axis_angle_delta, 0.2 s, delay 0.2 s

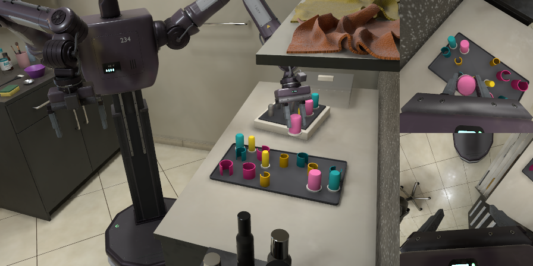R 539 -133 328, 0 0 -100, 0 100 0, 110. L 485 535 170, 48 -6 -87, -13 -99 0, 39. Base. Camera 1476 4 780, -85 17 -49, 24 97 -9

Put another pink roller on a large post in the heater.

right position: 0.0 -0.1 0.0; rotation: 0.70 -0.69 -0.21 0.1
left position: -8.7 5.1 0.0; rotation: 0.39 0.92 -0.01 0.3; gripper: 3.3
base: 0.0 0.0 0.0
